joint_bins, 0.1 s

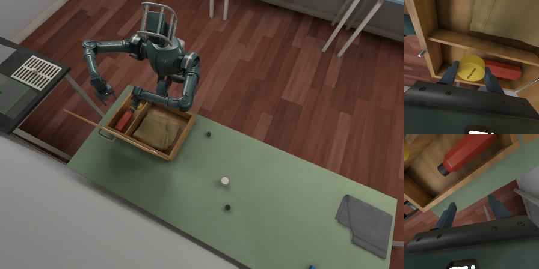R joints 116 43 -108 95 -73 89 -20, 483 -218 977, 2 -2 -100, 93 -37 3, 74. L joints 90 19 -80 99 95 -82 -11, 419 -39 938, 0 -31 -95, 100 -1 0, 56. Torso joints 308. Base. Camera 946 738 2235, -36 -18 -91, -42 91 -1

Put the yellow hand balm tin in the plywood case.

127 131 129 129 128 129 116 170 127 126 127 127 126 129 129 124 128 128 128 128
